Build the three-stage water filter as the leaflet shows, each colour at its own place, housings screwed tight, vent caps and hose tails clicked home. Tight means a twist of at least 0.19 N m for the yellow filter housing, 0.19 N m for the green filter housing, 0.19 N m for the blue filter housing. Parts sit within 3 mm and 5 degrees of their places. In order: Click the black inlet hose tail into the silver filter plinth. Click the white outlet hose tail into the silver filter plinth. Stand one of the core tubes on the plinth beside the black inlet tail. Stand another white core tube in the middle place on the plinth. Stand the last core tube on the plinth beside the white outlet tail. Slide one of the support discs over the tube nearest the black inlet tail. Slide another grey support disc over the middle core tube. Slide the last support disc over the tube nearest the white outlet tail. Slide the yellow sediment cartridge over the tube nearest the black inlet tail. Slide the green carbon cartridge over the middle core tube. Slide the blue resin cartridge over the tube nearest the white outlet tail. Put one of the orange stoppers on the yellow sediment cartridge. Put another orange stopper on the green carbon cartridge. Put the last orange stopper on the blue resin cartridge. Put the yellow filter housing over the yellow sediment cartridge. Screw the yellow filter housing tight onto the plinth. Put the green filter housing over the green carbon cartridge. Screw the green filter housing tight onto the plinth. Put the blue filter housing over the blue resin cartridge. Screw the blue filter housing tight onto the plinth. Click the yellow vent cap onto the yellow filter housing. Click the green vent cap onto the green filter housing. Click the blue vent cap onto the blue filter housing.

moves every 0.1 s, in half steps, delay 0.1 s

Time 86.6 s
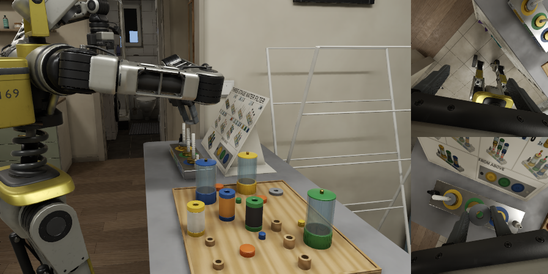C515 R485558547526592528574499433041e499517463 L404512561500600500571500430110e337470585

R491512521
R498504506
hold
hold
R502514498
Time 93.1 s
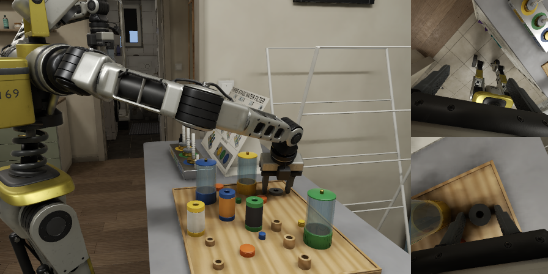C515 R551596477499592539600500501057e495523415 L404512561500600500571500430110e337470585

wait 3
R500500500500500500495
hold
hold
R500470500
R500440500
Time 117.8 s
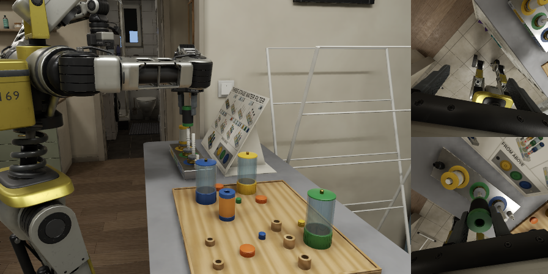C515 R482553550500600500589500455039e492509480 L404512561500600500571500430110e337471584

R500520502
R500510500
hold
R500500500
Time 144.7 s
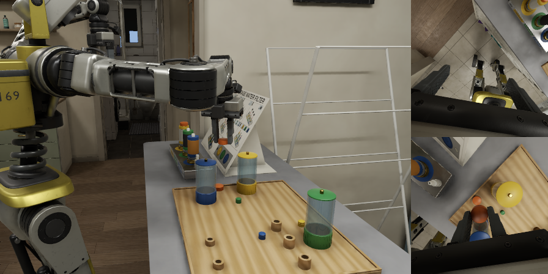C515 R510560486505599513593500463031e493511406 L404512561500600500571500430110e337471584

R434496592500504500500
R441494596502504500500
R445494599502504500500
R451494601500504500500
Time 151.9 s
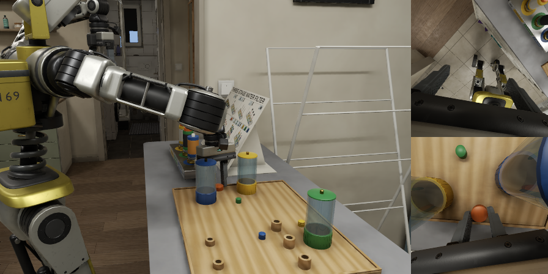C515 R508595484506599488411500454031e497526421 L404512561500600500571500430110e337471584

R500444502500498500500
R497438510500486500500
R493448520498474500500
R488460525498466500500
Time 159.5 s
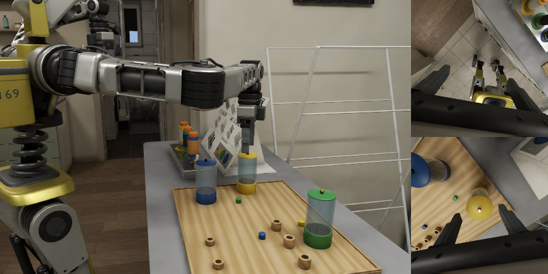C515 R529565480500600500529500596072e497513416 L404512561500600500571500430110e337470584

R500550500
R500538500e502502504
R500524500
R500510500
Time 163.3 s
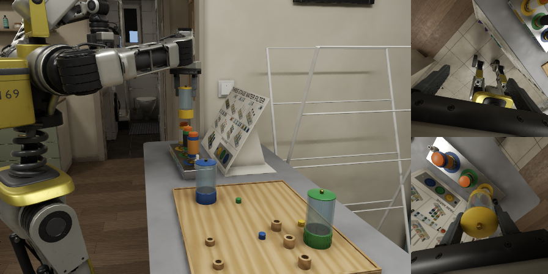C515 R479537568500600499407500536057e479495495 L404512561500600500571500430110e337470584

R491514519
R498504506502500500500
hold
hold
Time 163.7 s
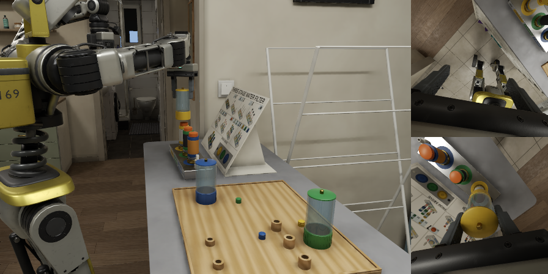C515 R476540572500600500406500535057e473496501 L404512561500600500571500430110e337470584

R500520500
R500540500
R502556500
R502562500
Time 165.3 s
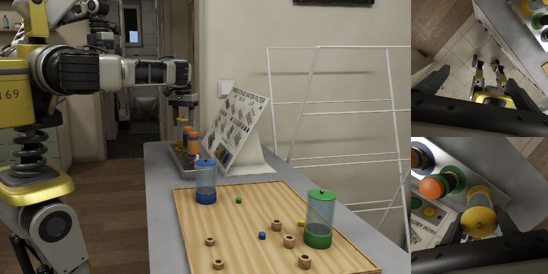C515 R477568572500600500417500557057e475511500 L404512561500600500571500430110e337470584

R500502500500614500500
R498502500500614500500
R498502500500614500500
R498502500500614500500
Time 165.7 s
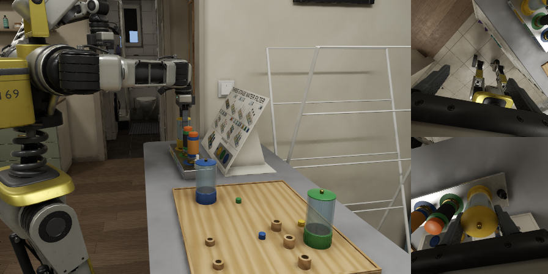C515 R477568572500600500489500599057e475511500 L404512561500600500571500430110e337470584

R498502500500614500500
R500502500500614500500
R500502500500614500500
R500502500500614500500
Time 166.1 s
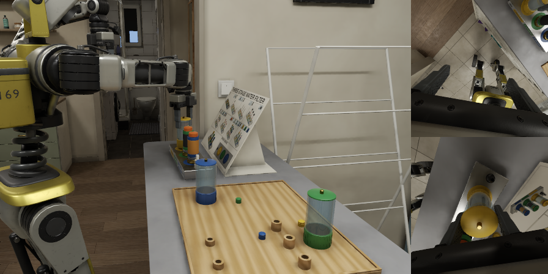C515 R477568572500600500568500574057e475511500 L404512561500600500571500430110e337470584

R500502502500616500500
R500502502500616500500
R500502502500614500500
R500502502500614500500
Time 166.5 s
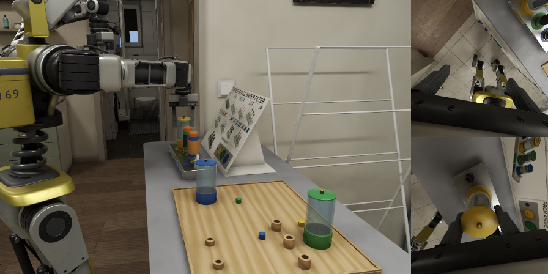C515 R477568572500600500600500496057e475511500 L404512561500600500571500430110e337470584

R500502500500614500500
R500502500500614500500
R500502500500614500500
R500502500500614500500
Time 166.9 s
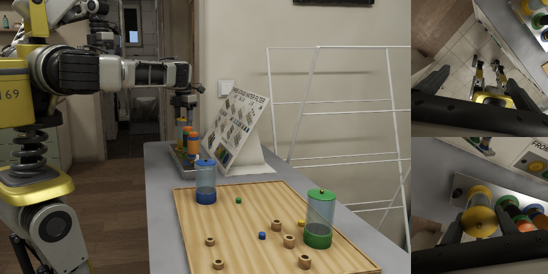C515 R477568572500600500563501422057e476512499 L404512561500600500571500430110e337470584

R500502500500614500500
R500502500500616500500e498510504
R500502500500616500500
R500502500500614500500
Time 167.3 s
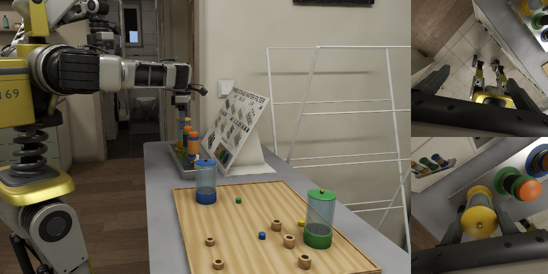C515 R477568572500600500482500402057e475513499 L404512561500600500571500430110e337470584

R500502500500614500500
R500502500500614500500
R500502500500606500500
R500502500500566500500
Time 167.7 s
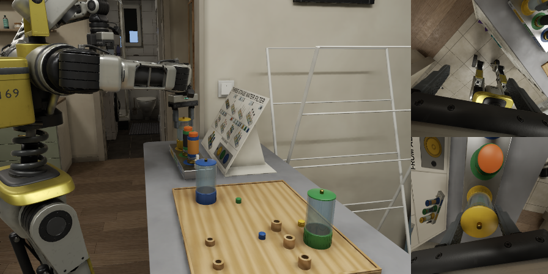C515 R477569572500600500414500449057e475514499 L404512561500600500571500430110e337470584

R500502500500524500500
hold
hold
R500502500498500500511
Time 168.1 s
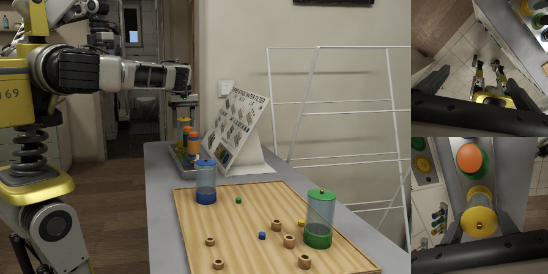C515 R477569572500600500406500467057e475514500 L404512561500600500571500430110e337470584

R500500500498492500500
R500500500500452500500
R500498500500410500500
R502498500500392500500
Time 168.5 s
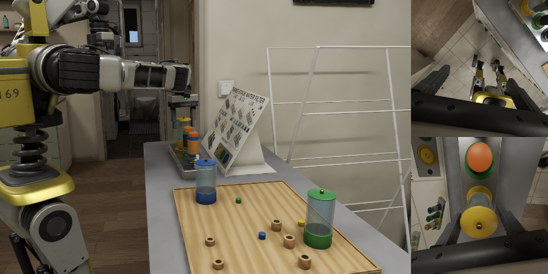C515 R477569572500600500417500445068e475514500 L404512561500600500571500430110e337470584

R500498500500388500500
R500500500500388500500
R500500500500388500500
R502500500500388500500
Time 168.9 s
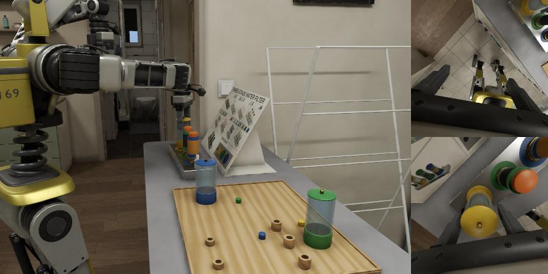C515 R477569572500600500485500401068e475513500 L404512561500600500571500430110e337470584

R500500500500386500500
R500500500500386500500
R500500500500388500500
R500500500500388500500
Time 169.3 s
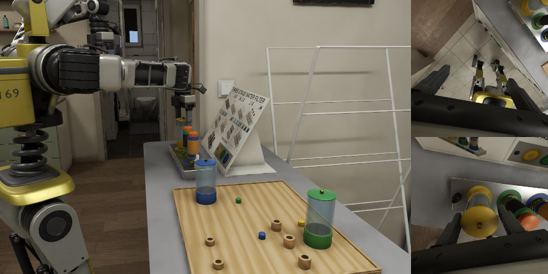C515 R477569572500600500565500424068e475512499 L404512561500600500571500430110e337470584

R500500500498388500500
R500500500498388500500
R500500500500388502500
R500500500500388502500
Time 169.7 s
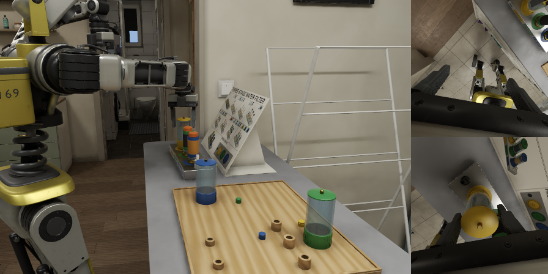C515 R477569572500600500600500497068e475512500 L404512561500600500571500430110e337470584

R500500500500388500500
R500500502500386500500
R500500500500386500500
R500500500500388500500
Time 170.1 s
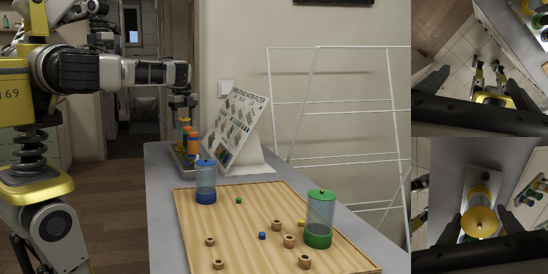C515 R477569572500600500568500573068e475511500 L404512561500600500571500430110e337470584

R500500500500388500500
R500500500500388500500
R500500500500388500500
R500500500498388500500
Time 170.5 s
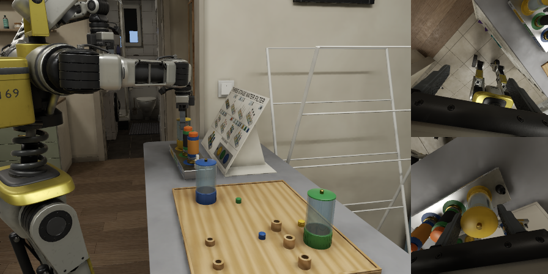C515 R477569572500600500490500600068e475511500 L404512561500600500571500430110e337470584

R500500500498388500500
R500500500500388502500
R500500500500392502500
R500500500500412500500
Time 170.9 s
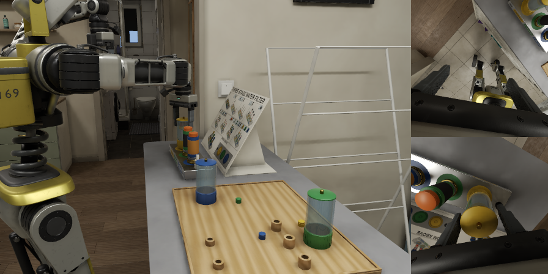C515 R477569572500600500420500559068e475511500 L404512561500600500571500430110e337470584

R500500500500438500483
R500500500500468500500
hold
R500500500
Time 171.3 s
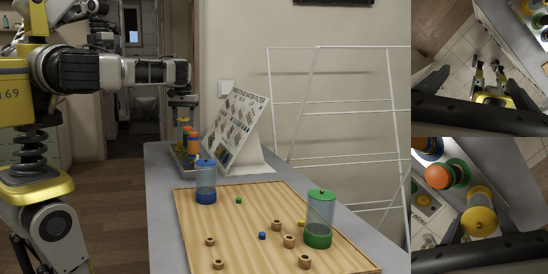C515 R477569572500600500403500524056e475510500 L404512561500600500571500430110e337470584

R500500500500508500494
R500500500500548500500
R500500500500592500500
R500500500500614500500
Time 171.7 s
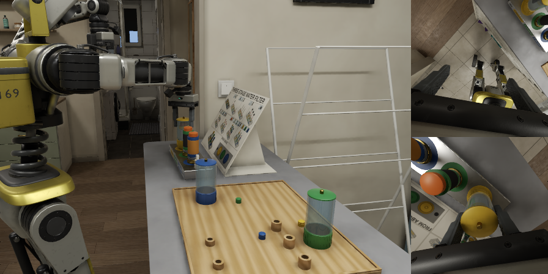C515 R477569572500600500412500547056e475510500 L404512561500600500571500430110e337470584

R500500500500616500500
R500500500500616500500
R500500500500618500500
R500500500500618500500
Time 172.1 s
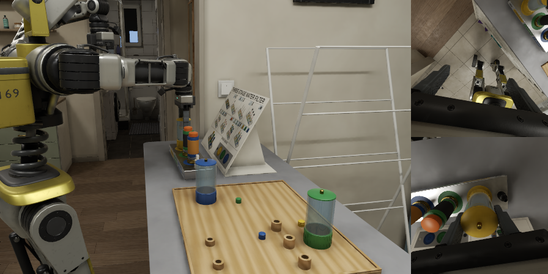C515 R477569572500600500480500598056e475511500 L404512561500600500571500430110e337470584

R500500500500616500500
R500500500500616500500
R500500500500616500500
R500500500500618500500e500510500
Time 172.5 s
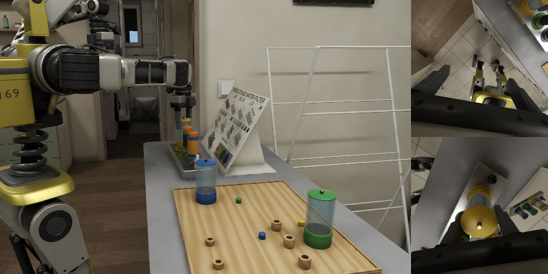C515 R477569572500600500562500578056e475511500 L404512561500600500571500430110e337470584

R500500500500618500500
R500500502500616500500
R500500502500616500500
R500500500500618500500
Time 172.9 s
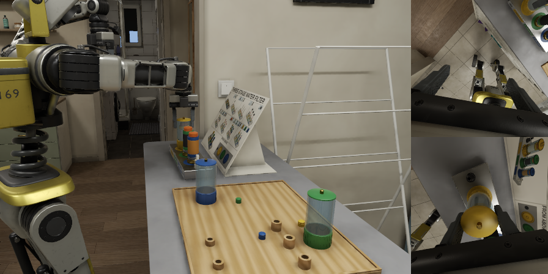C515 R477569572500600500600500502056e475512499 L404512561500600500571500430110e337470584

R500500500500618500500
R500500500500616500500
R500500500500616500500
R500500500500616500500
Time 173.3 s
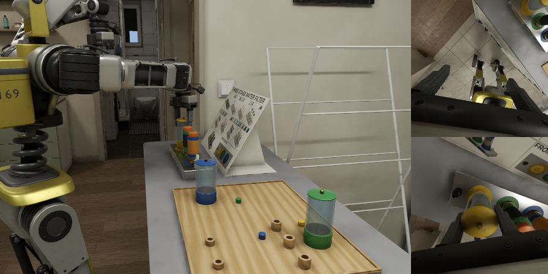C515 R477569572500600500566501425056e475513499 L404512561500600500571500430110e337470584

R500500500500616500500
R500500500500618500500
R500500500500618500500
R500500500500616500500
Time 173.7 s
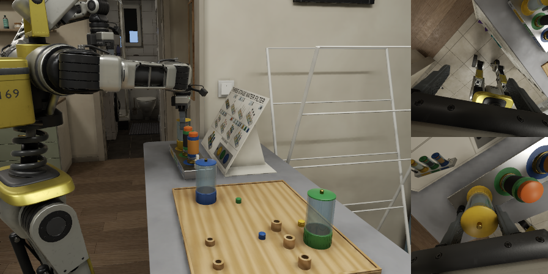C515 R477569572500600500484500401056e475513499 L404512561500600500571500430110e337470584

R500500500500616500500
R500500500500618500500
R500500500500610500500
R500500500500568500500
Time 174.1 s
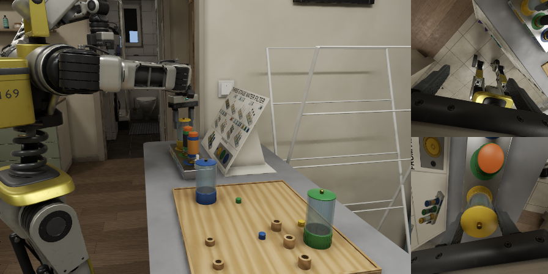C515 R477569572500600500414500449056e475514500 L404512561500600500571500430110e337470584

R500500500500524500500
hold
hold
R500500500500500500512
hold
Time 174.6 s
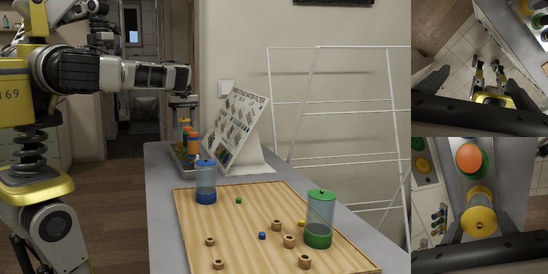C515 R477569572500600500406500467056e475514500 L404512561500600500571500430110e337470584

hold
hold
R500500500500492500500
R500500500500452500500
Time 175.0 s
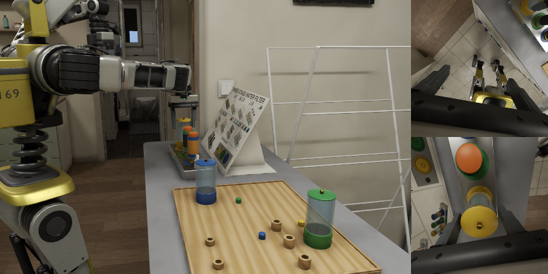C515 R477569572500600500406500467068e475514500 L404512561500600500571500430110e337470584

R500500500500410500500
R500500500500392500500
R500500500500388500500
R500500500500388500500
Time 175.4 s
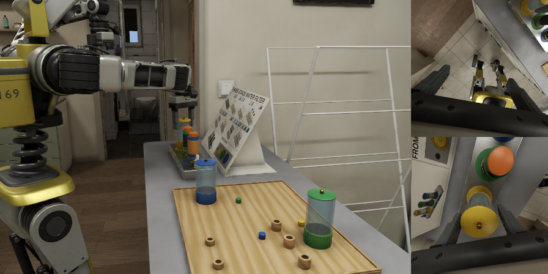C515 R477569572500600500437500422068e475513500 L404512561500600500571500430110e337470584

R500500500500388500500
R500500500500388500500
R500500500500388500500
R500500500500388500500
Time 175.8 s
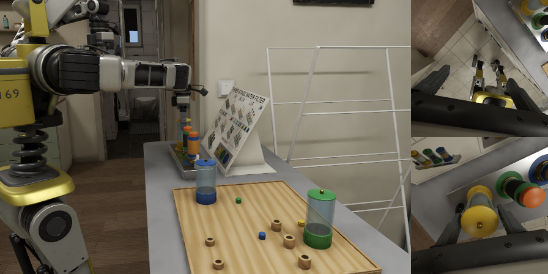C515 R477569572500600500516500401068e475513500 L404512561500600500571500430110e337470584

R502500500500386500500
R502500500500386500500
R500500500500388500500
R498500500500388500500
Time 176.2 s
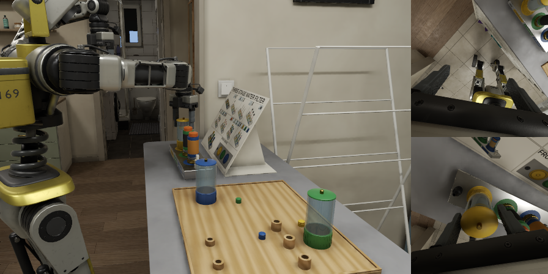C515 R477569572500600500585500447068e475512500 L404512561500600500571500430110e337470584

R498500500500388500500
R500500500500388500500
R502500500500388500500
R502500500500386500500
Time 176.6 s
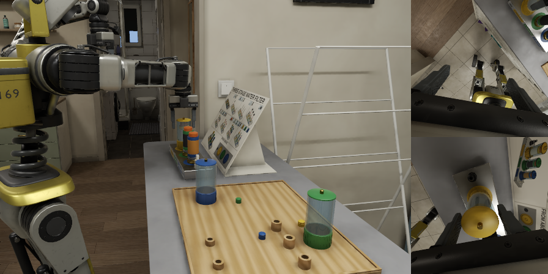C515 R477569572500600500596500528068e475512500 L404512561500600500571500430110e337470584

R500500500500386500500
R500498500500388500500
R500498500500388500500
R500500500498388500500
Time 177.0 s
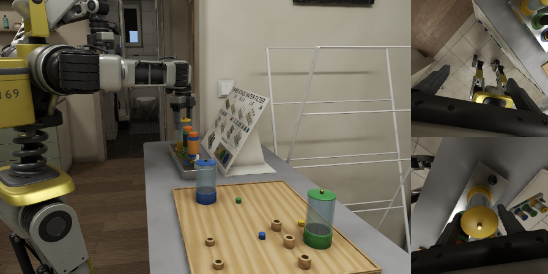C515 R477569572500600500542500591068e475511500 L404512561500600500571500430110e337470584

R500502500498388500500
R498500500500388502500
R500500500500386502500
R500500500500386500500
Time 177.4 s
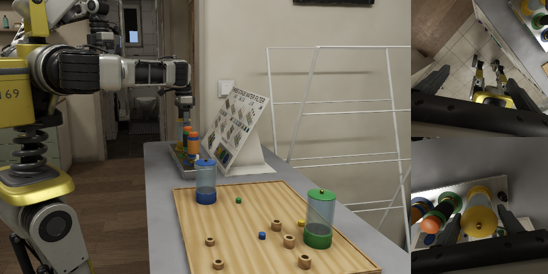C515 R477569572500600500460500592068e475511500 L404512561500600500571500430110e337470584

R500500500500392500500
R500500500500414500500
R500500500500440500482
R500500500500468500500
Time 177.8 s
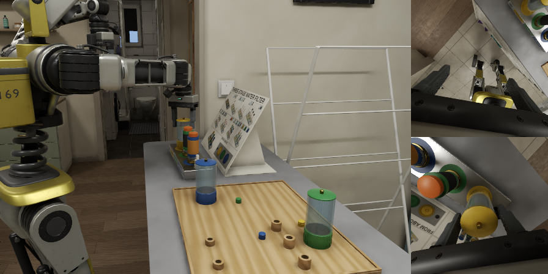C515 R477569572500600500408500538068e475511500 L404512561500600500571500430110e337470584

hold
hold
R500500500500508500500
R500500500500548500500
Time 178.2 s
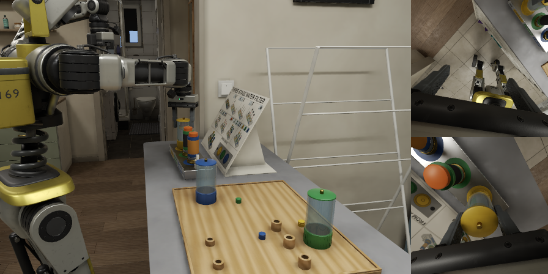C515 R477569572500600500403500525057e475511500 L404512561500600500571500430110e337470584

R500500500500592500500
R500500500500614500500
R500500500500616500500
R500500500500616500500
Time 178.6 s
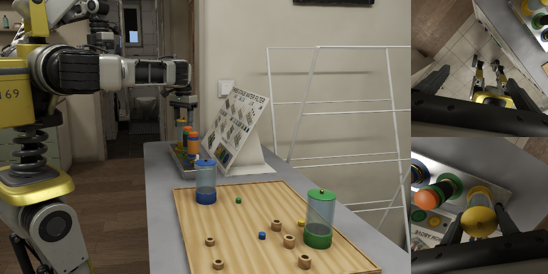C515 R477569572500600500424500565057e475511500 L404512561500600500571500430110e337470584

R500500500500616500500
R500500500500618500500
R500500500500618500500
R500500500500616500500
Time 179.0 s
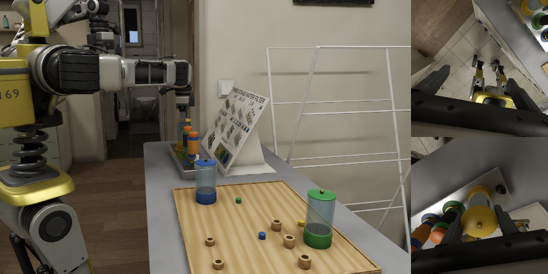C515 R477569572500600500513500599057e475511500 L404512561500600500571500430110e337470584

R500500500500616500500
R500500500500618500500e500510500
R500500500500618500500
R500500500500616500500
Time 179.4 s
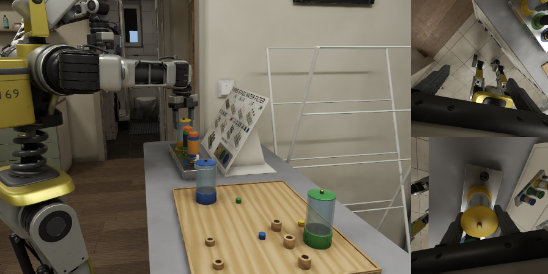C515 R477569572500600500584500554057e475512499 L404512561500600500571500430110e337470584

R500500502500616500500
R500500502500616500500
R500500500500618500500
R500500500500618500500
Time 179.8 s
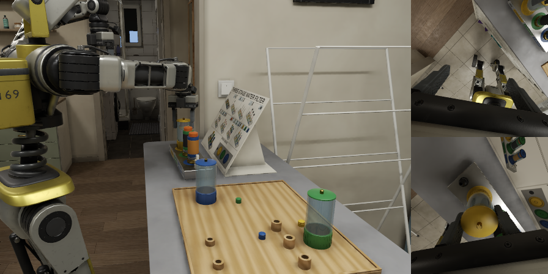C515 R477570572500600500595500470057e475513499 L404512561500600500571500430110e337470584

R500500500500616500500
R500500500500616500500
R500500500500618500500
R500500500500618500500
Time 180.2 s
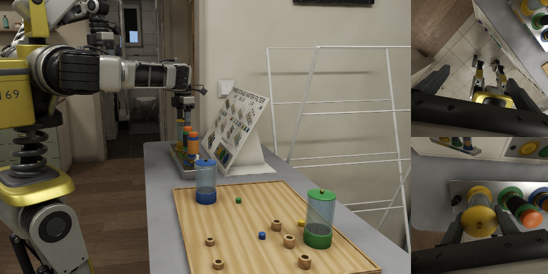C515 R477570572500600500538500407057e475513499 L404512561500600500571500430110e337470584

R500500500500616500500
R500500500500616500500
R500500500500616500500
R500500500500616500500
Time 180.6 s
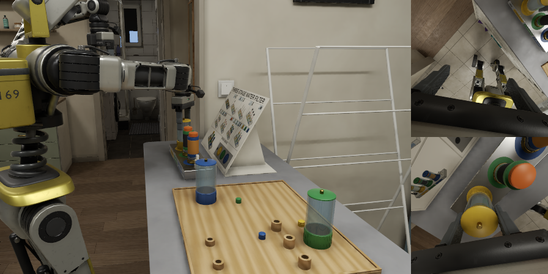C515 R477570572500600500453500412057e475514499 L404512561500600500571500430110e337470584

R500500500500610500500
R500500500500570500500
hold
hold
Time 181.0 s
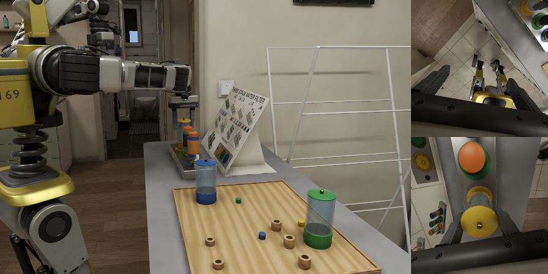C515 R477570572500600500406500466057e475514500 L404512561500600500571500430110e337470584

hold
R500500500500500500511
hold
hold
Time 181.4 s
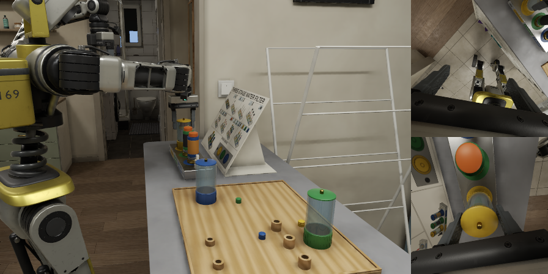C515 R477570572500600500406500467068e475514500 L404512561500600500571500430110e337470584

hold
R500500500500474500500
R500500500500430500500
R500500500500400500500
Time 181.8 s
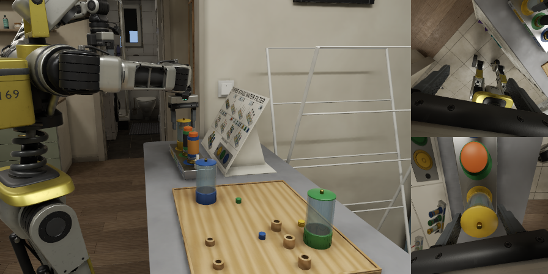C515 R477570572500600500412500453068e475514500 L404512561500600500571500430110e337470584

R500500500500390500500
R500500500500388500500
R500500500500388500500
R500500500500388500500
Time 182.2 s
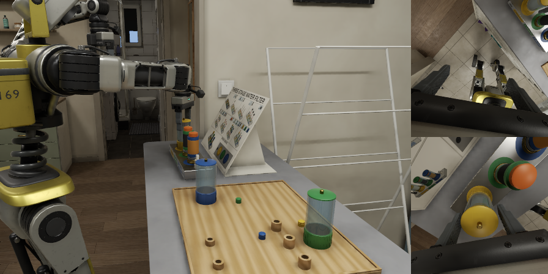C515 R477570572500600500474500403068e475513500 L404512561500600500571500430110e337470584

R500500500500388500500
R500500500500388500500
R500500500500388500500
R500500500500388500500
